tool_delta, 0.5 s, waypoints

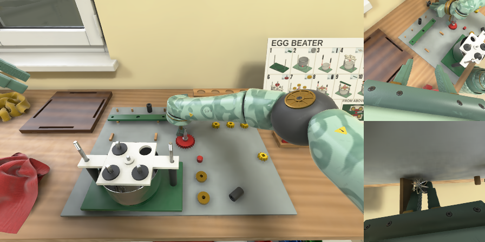R 20 414 556, 12 54 84, -99 16 4, 13. L -366 190 347, 53 79 30, 48 0 -87, 50. Base. Head 0 42. Camera 1280, 0 67 74, 100 0 0

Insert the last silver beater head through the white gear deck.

R500500500500500500487 L500500500 B500500500
